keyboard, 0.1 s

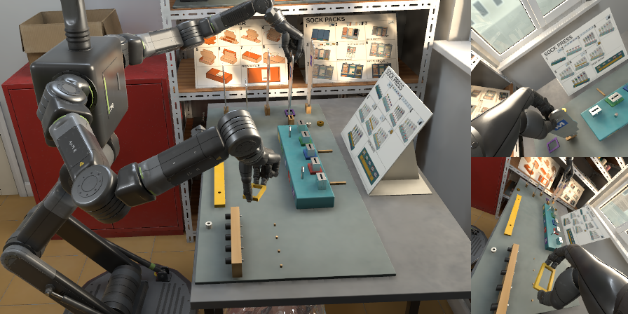R 23 591 917, 1 100 2, 41 -2 91, 50, tips 14 13 124, 24 78 125, 6 78 125, -10 43 56, -22 42 51. L 186 526 1672, -3 99 -13, -100 -3 3, 0, tips 15 -39 124, 23 -54 125, 7 -53 125, -10 -40 58, -21 -39 54. Base. Camera 807, -2 48 87, 100 4 0

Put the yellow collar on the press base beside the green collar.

R> a1 r15 w1 x15 L> a8 r8 s17 e2
